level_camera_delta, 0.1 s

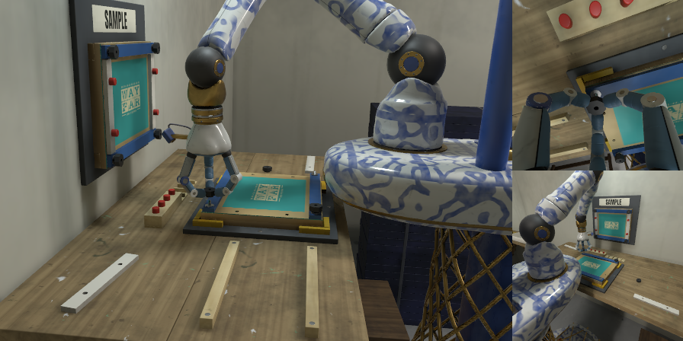R -82 316 949, 4 100 2, 80 -5 60, 21, tips 0 -20 132, 15 8 132, -15 9 132. Base. Camera 384, 1 27 96, 100 -3 0

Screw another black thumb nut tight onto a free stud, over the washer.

R500504500499500500485t500505498i494496496m507495496 B500500500
